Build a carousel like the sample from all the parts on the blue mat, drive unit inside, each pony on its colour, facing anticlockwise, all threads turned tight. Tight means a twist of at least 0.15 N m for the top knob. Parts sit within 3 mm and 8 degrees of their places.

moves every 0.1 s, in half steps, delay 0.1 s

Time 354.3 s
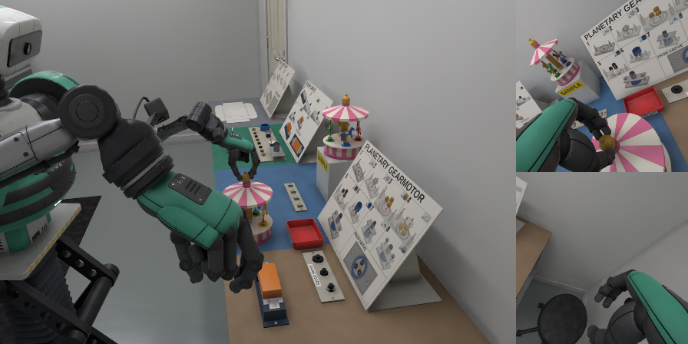C525 R483577348500600500598500481034t515522624i524572626m506571625r490540566l479539560e383555325 L484628518505600498408504461018t516471624i524438626m506437625r490457556l478458551e395611558

hold
hold
L499498502t501487496i499508497m500503499
L499496504
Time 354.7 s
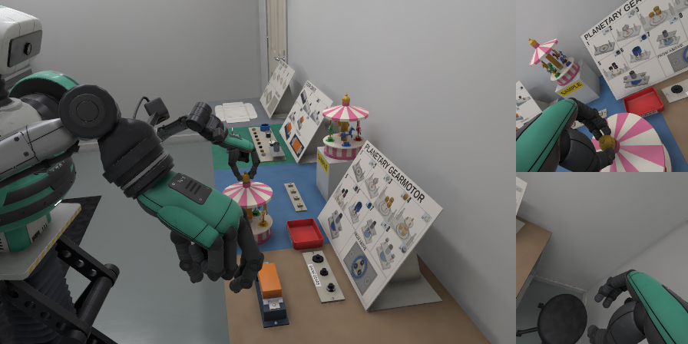C525 R483577348500600500598500481034t515522624i524572626m506571625r490540566l479539560e383555325 L484628518505600498408504461018t516471624i524438626m506437625r490457556l478458551e395611558

hold
hold
hold
L500502500
L500506500
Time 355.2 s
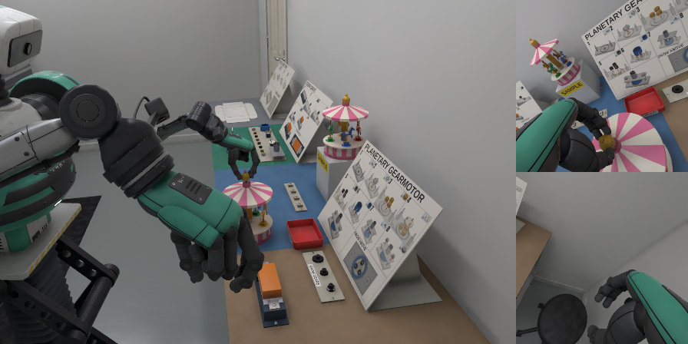C525 R483577348500600500598500481034t515522624i524572626m506571625r490540566l479539560e383555325 L484628518505600498408504461018t515470624i524438625m506437625r490457556l478458551e395610558

L500510500
L500510500
L500500500
L498498499
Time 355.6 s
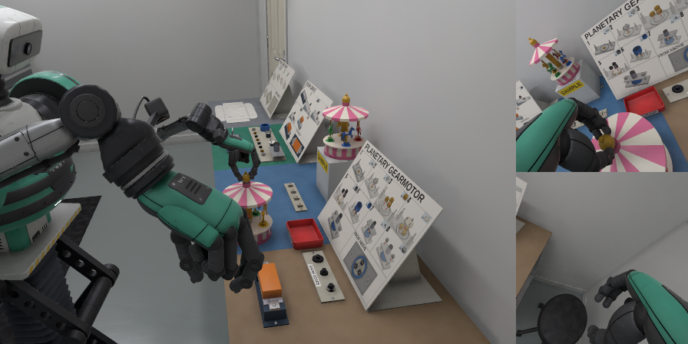C525 R483577348500600500598500481034t515522624i524572626m506571625r490540566l479539560e383555325 L484628518505600498408504461017t515470624i524438625m506437625r490457556l478458551e394611558

hold
hold
hold
hold
L498498499
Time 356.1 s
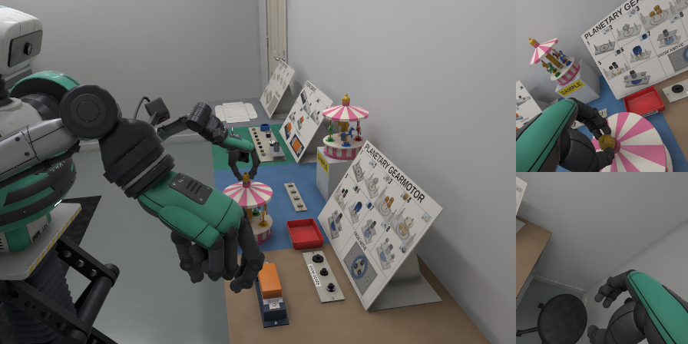C525 R483577348500600500598500481034t515522624i524572626m506571625r490540566l479539560e383555325 L484628518505600498408504461017t515470624i524438625m506437625r490457556l478458551e394611558

L499496497
L499496497
hold
hold
hold
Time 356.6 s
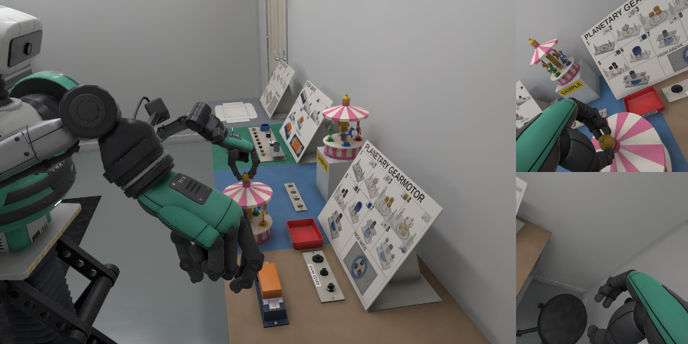C525 R483577348500600500598500481034t515522624i524572626m506571625r490540566l479539560e383555325 L484628518505600498408504461017t515470624i524438625m506437625r490457556l478458551e395611558

L500502500
L500506500
L500510500
L500498500
hold
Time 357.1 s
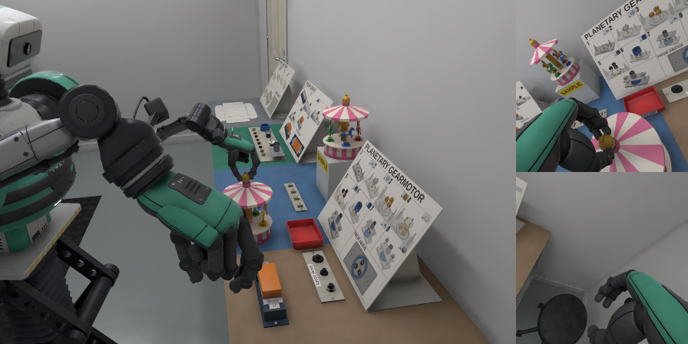C525 R482577347500600500598500481034t515522624i524572626m506571625r490540566l479539560e383555325 L484628518505600498408504461017t515470624i524438625m506437625r490457556l478458551e395611558

hold
hold
hold
hold
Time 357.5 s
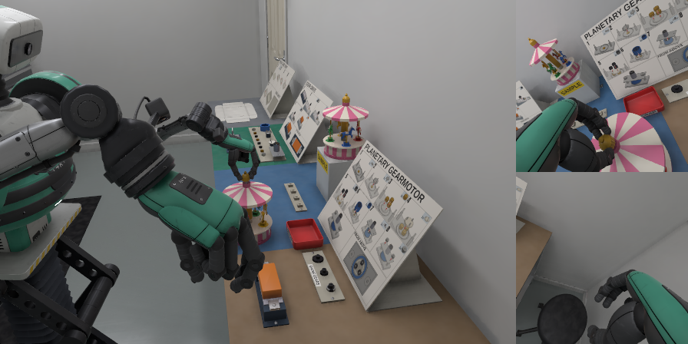C525 R483577348500600500598500481034t515522624i524572626m506571625r490540566l479539560e383555325 L484628518505600498408504461018t515470624i524438625m506437625r490457556l478458551e395611558

L497498501
L497496503t502488497m500505498
hold
hold
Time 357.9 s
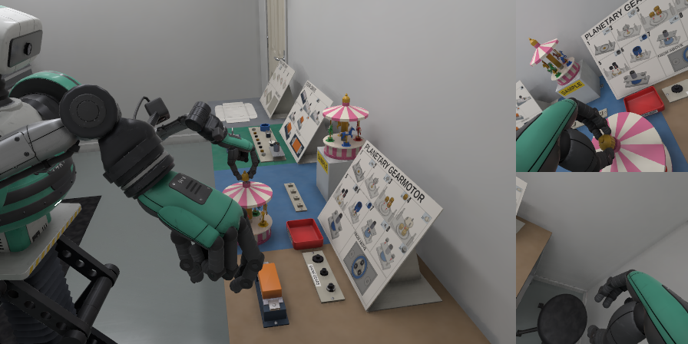C525 R483577348500600500598500481034t515522624i524572626m506571625r490540566l479539560e383555325 L483628518505600498408504461018t515470624i524438625m506437625r490457556l478458551e394611558

hold
L500502500
L500506500
L500510500
L500510500
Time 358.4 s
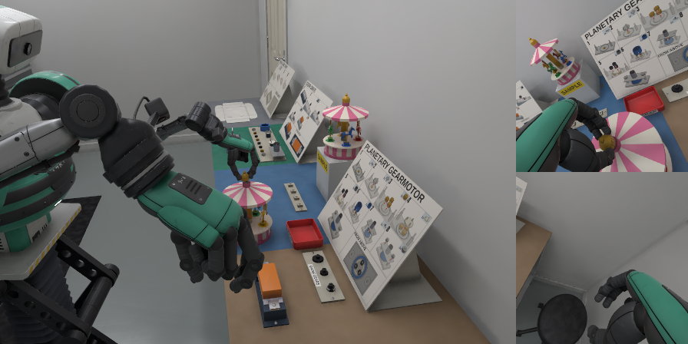C525 R483577348500600500598500481034t515522624i524572626m506571625r490540566l479539560e383555325 L483628518505600498408504461017t515470624i524438625m506437625r490457556l478458551e394611558

L500498500
L500498500
hold
hold
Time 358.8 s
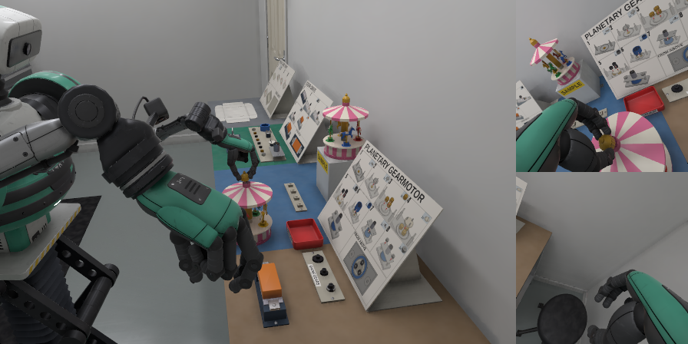C525 R483577348500600500598500481034t515522624i524572626m506571625r490540566l479539560e383555325 L483628518505600498408504461018t515470624i524438625m506437625r490457556l478458551e394611558

hold
hold
L503498499
L503496499
hold
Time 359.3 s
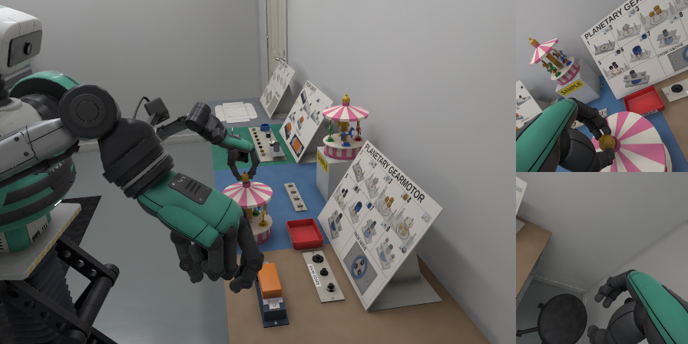C525 R483577348500600500598500481034t515522624i524572626m506571625r490540566l479539560e383555325 L484628518505600498408504461018t515470624i524438625m506437625r490457556l478458551e395611558

hold
hold
L500502500
L500506500
L500510500
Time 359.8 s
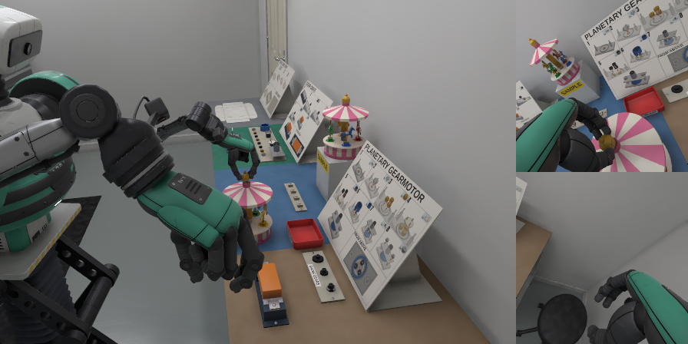C525 R483577348500600500598500481034t515522624i524572626m506571625r490540566l479539560e383555325 L484628518505600498408504461017t515471624i524438625m506437625r490457556l478458551e395611558

L500510500
L500498500
hold
hold
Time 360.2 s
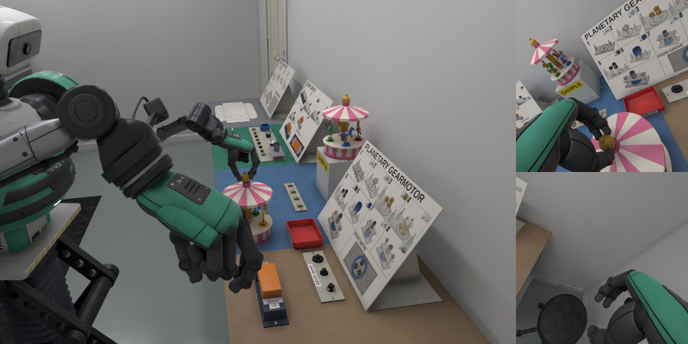C525 R483577347500600500598500481034t515522624i524572626m506571625r490540566l479539560e383555324 L484628518505600498408504461018t515471624i524438625m506437625r490457556l478458551e395611558

hold
hold
hold
L502498501
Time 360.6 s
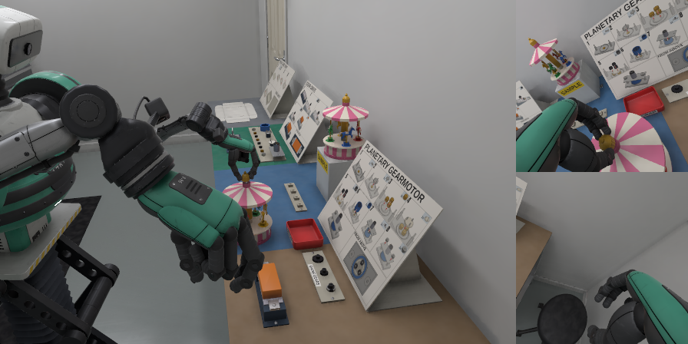C525 R483577348500600500598500481034t515522624i524572626m506571625r490540566l479539560e383555325 L484628518505600498408504461018t515471624i524438625m506437625r490457556l478458551e395611558

L504496501
hold
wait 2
L500502500
L500506500
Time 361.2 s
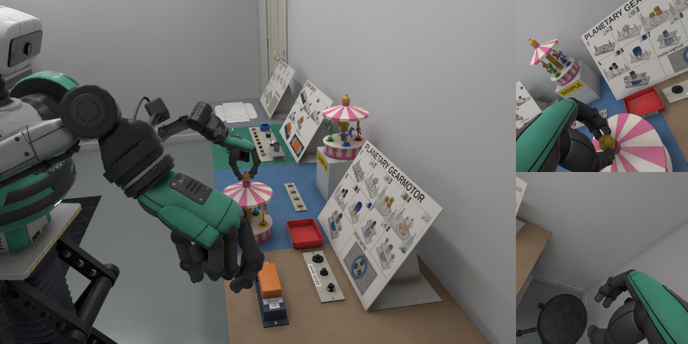C525 R483577348500600500598500481034t515522624i524572626m506571625r490540566l479539560e383555325 L484628518505600498408504461018t515471624i524438625m506437625r490457556l478458551e395611558

L500510500
L500510500
L500510500
hold
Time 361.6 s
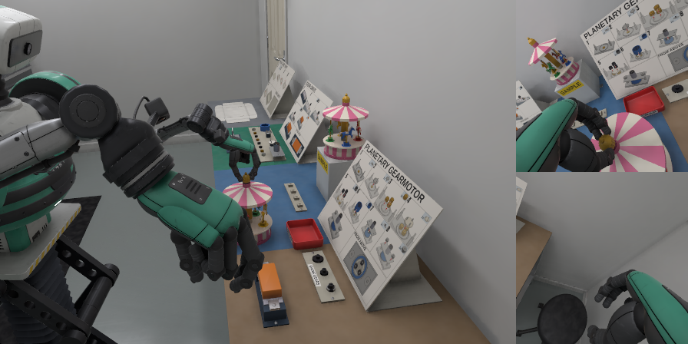C525 R483577348500600500598500481034t515522624i524572626m506571625r490540566l479539560e383555325 L484630518505600498408504461017t515470624i524438625m506437625r490457556l478458551e394611558

L500498500t503487497i498508498m500504499
hold
L501500498
hold
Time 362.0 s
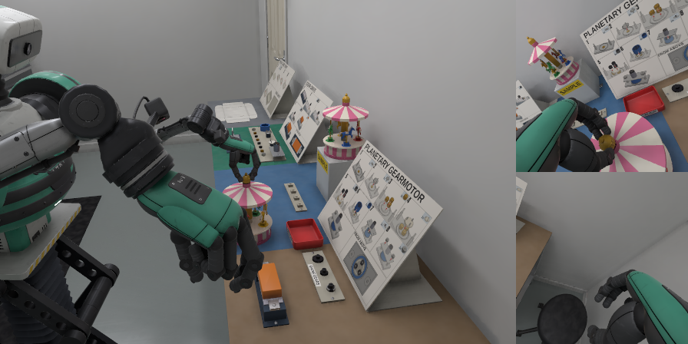C525 R483577348500600500598500481034t515522624i524572626m506571625r490540566l479539560e383555325 L484630518505600498408504461018t515470624i524438625m506437625r490457556l478458551e394611558

hold
hold
L501502498503510505500
L501504498506524508500
L501504498504554508500
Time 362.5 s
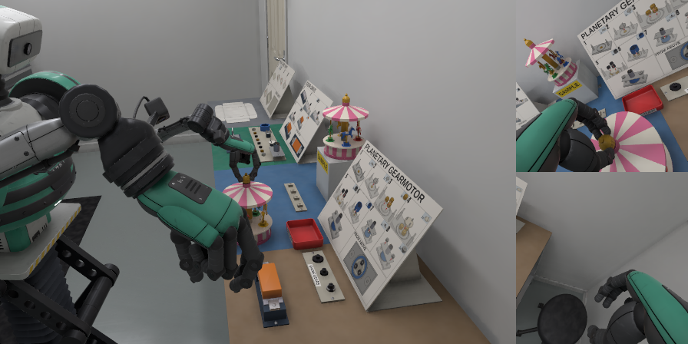C525 R483577348500600500598500481034t515522624i524572626m506571625r490540566l479539560e383555325 L484630518502600500405502468018t516470624i524438626m506437625r490457556l478458551e395610558

L498504499503584505500
L497506501501600503500
L497504501500604500500
L497504501500602500500
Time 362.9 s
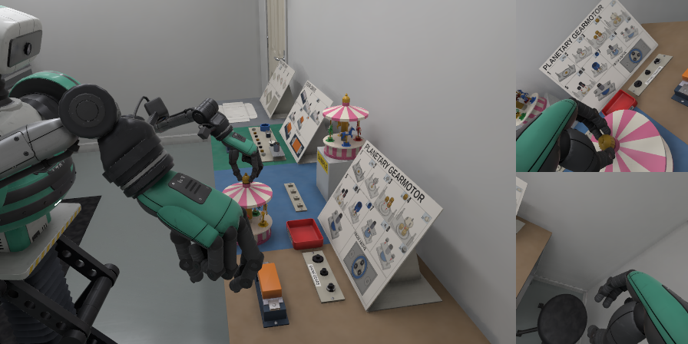C525 R483576348500600500598500481034t515522624i524572626m506571625r490540566l479539560e383555325 L484630518500600501405500531017t516470624i524438626m506437625r490457556l478458551e390604565

L499504502499602502500
L499506502499604502500
L499506502497604501500
L500504500499604502500
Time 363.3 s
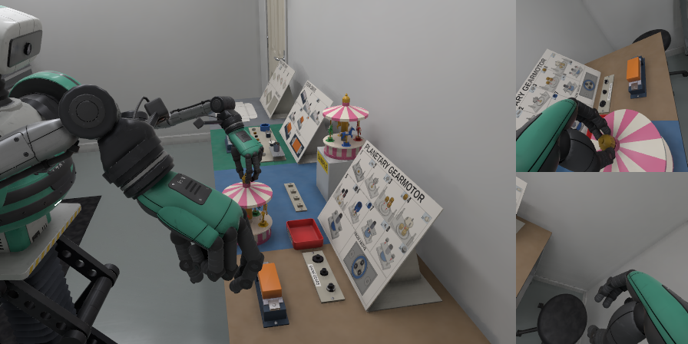C525 R483577347500600500598500481034t515522624i524572626m506571625r490540566l479539560e383555324 L484630518500600500449500586017t516470624i524438626m506437625r490457556l478458551e397602562

L500504500499604502500
L501506498500604500500t500488496
L499504497500598500500t500491497i499506498m500503499
L499504497502566501500t500497500i500502500m500501500
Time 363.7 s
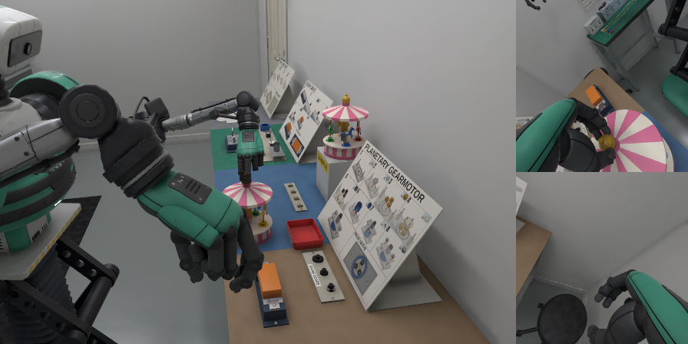C525 R483577348500600500598500481034t515522624i524572626m506571625r490540566l479539560e383555325 L484630518501600499518501598018t517471624i523439625m506438625r490457556l478458551e413600553

L500504500501532503500t500499500i500499500m500499500
Lt499500500i500498500m500497500
Lt500501500i500497500m500497500
Lt500502500i500497500m500497500
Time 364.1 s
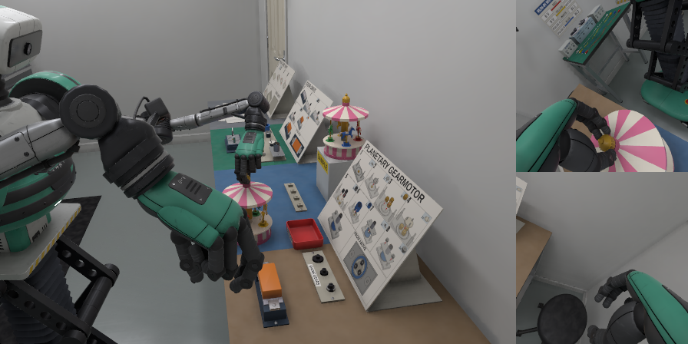C525 R483577348500600500598500481034t515522624i524572626m506571625r490540566l479539560e383555325 L484630518500600499531501595022t517473625i524436625m506436625r490457556l478458551e416598550

Lt500503500i500497500m500497500
hold
L500500500501478498500t499500500i500498500m500498500r500502504l500502502
L499500502501440498500r500501503l500501503e451512541
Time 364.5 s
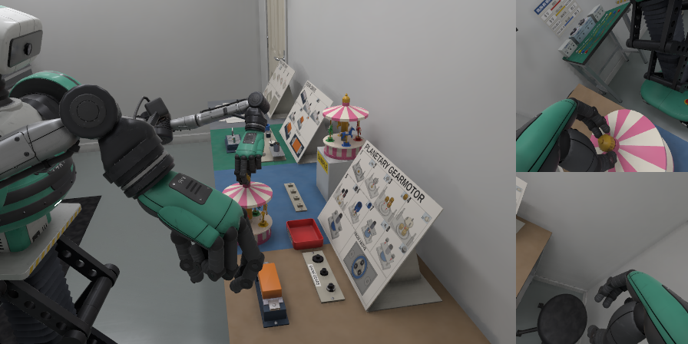C525 R483577347500600500598500481034t515522624i524572626m506571625r490540566l479539560e383555324 L485630518500600500527500596027t516476625i524433625m506433625r490457556l478459552e415599551

L496498505500410500500r500502507l501502506
L496498505498398499500r500500504
L497498501498396499500t499500500r500500504l500500503
L498498499498396499500r500500502l500500502
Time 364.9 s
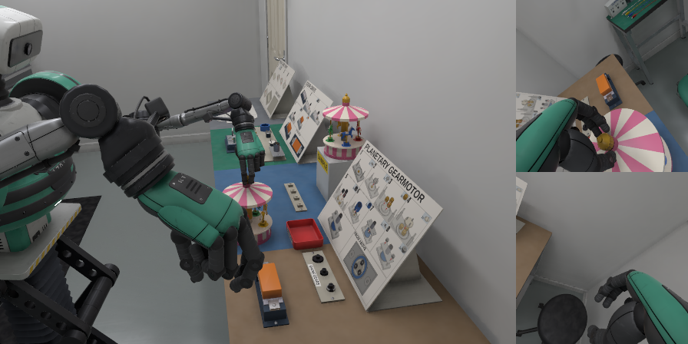C525 R483576348500600500598500481034t515522624i524572626m506571625r490540566l479539560e383555325 L484630519499600500461500592027t516475625i524432625m506432625r490458563l479461557e400601562

L499498497499396497500r500500502l500500502
L499498497499398497500
L499498497499398497500r500501501
L498498499499398497500r500501501
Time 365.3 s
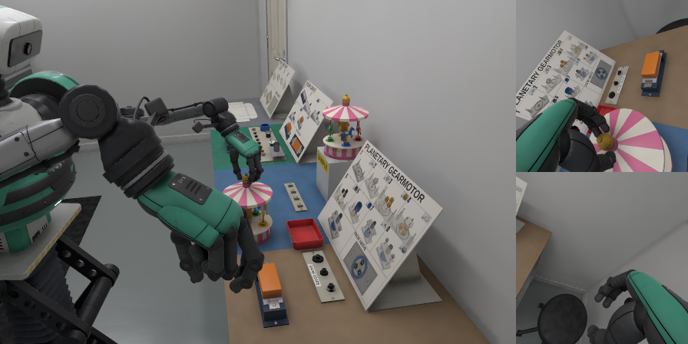C525 R483577348500600500598500481034t515522624i524572626m506571625r490540566l479539560e383555325 L484630518500600500409500543027t515475625i524432625m506432625r490459565l478461559e389599568

L499500497498398499500
L501500498498396499500
L504500501500396500500r500500501
L504498501502396501500
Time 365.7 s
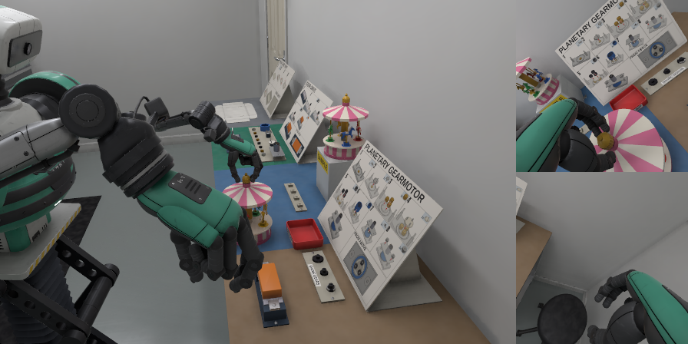C525 R483577348500600500598500481034t515522624i524572626m506571625r490540566l479539560e383555325 L484630518501600499404500472027t515475625i524432625m506432625r490460566l478461559e394605562

L502498501502414501500t500493500i500505500m500504501
L499500497502444501500
L498502499501474503500t500494500i500506500m500505500
L499500502501494503500t501497499i500501499m500501499
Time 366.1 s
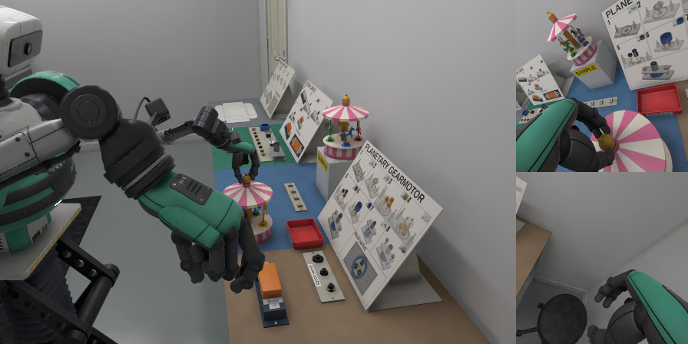C525 R483577347500600500598500481034t515522624i524572626m506571625r490540566l479539560e383555325 L484630518501600500425501434020t514471625i524436626m506436626r490460566l478461559e402611553

L499502502501510503500t501493498i499503499m500503499r500500499
L500506500500522500500t502488496i499505498m500505498r500500497l501500497
L500506500500548500500t502485496i499507498m500506498
L497506501502580501500m500505498r500500497
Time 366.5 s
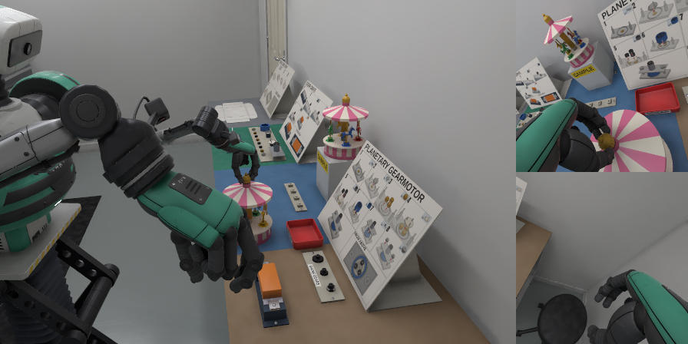C525 R483577347500600500598500481034t515522624i524572626m506571625r490540566l479539560e383555325 L484630518501600500411501454017t515469624i524437625m506437625r490460563l479461557e399609556

L497506501501604503500r500500497l501500498
L497506501499614502500t501487496i499507498l500500498
L497506501499616502500r500500497l500500498
L497506501500614500500r500500497l500500498
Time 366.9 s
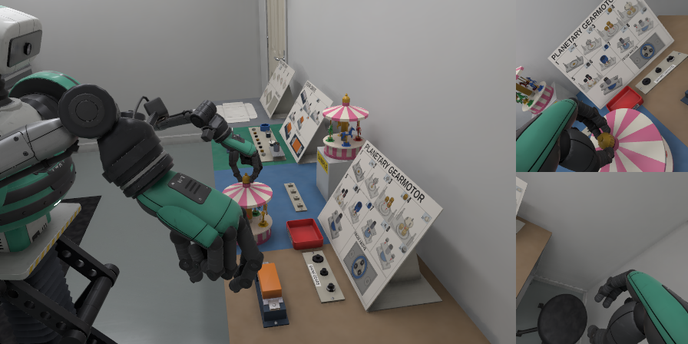C525 R483576348500600500598500481034t515522624i524572626m506571625r490540566l479539560e383555325 L484630519500600501402500520017t515468624i524436625m506436625r490460561l479460555e390600567

L497506501499614502500
L499506502499614502500i498508498r500499497l500499498
L500506500497616501500
L500506500497616501500
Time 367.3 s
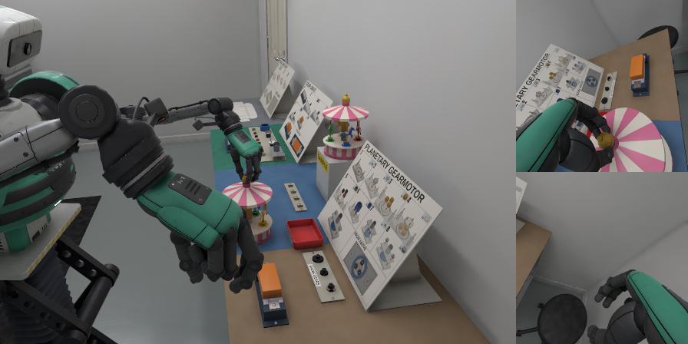C525 R483577347500600500598500481034t515522624i524572626m506571625r490540566l479539560e383555324 L484630519500600500446500584017t515468624i524436625m506436625r490459557l479460552e396599565

L501506498499616502500r499499499l500499499
L499506497501616503500
L499506497501596503500t500494498i500504499m500503499
L499506497501560503500t500499500i500499500m500499500r501501500l500501501
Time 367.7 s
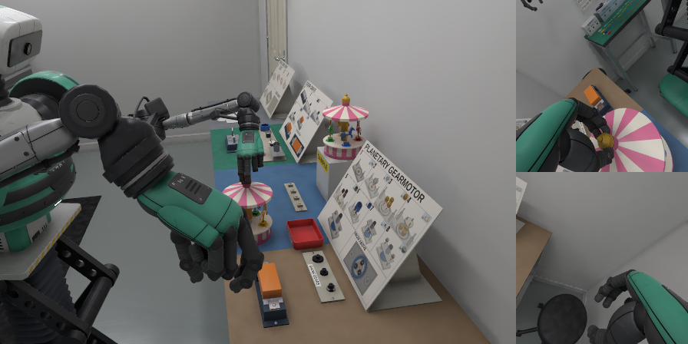C525 R483577347500600500598500481034t515522624i524572626m506571625r490540566l479539560e383555325 L485630518500600499524501597018t515470624i524436625m506437625r490458557l478459551e413598553

L496504499499528502500t501500500i500498500
L496504499500510500500t500501500i500497500m500497500
L498502499500504500500i500497500m500497500
Lt500501499m500497500
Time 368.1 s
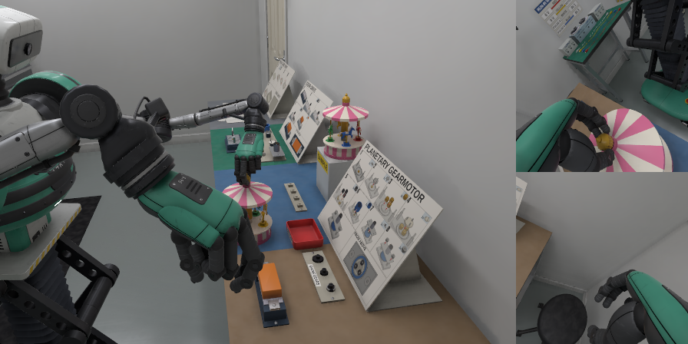C525 R483577348500600500598500481034t515522624i524572626m506571625r490540566l479539560e383555325 L484631518500600499531501595023t514472624i524434625m506434625r491459557l478460552e415598551

hold
L500500500500478500500t501501500
L499500502500440500500
L499498504500410500500
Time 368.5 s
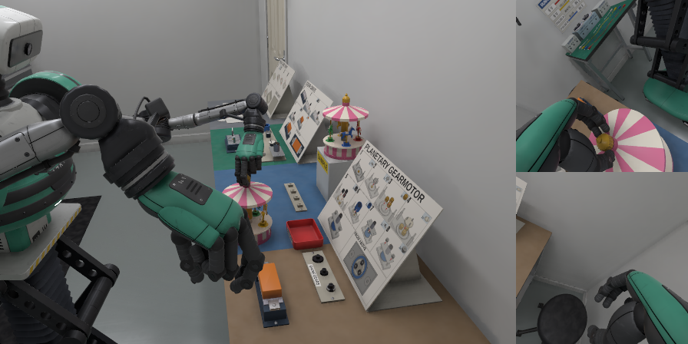C525 R483577347500600500598500481034t515522624i524572626m506571625r490540566l479539560e383555325 L484631518500600500514500599026t515473624i524432625m506432625r491459557l478460552e412599554

L497496503500398500500r500500501
L497496503499396497500t500501500r500502503l501500502
L498498499499396497500r499499505l501502503
L499498497499396497500r499500504l501501505
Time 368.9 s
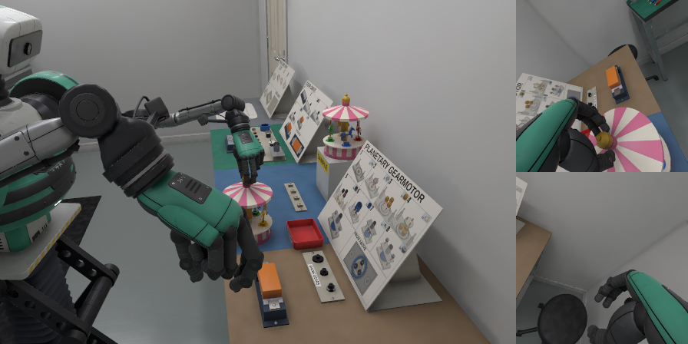C525 R483576348500600500598500481034t515522624i524572626m506571625r490540566l479539560e383555325 L484631519500600500444499583026t515474624i524432625m506432625r491460560l479460554e396600565

L499498497499398497500
L499496497499398497500r500501503l500500503
L499496497498398499500r500500502
L501498498498396499500r500500502l500500502
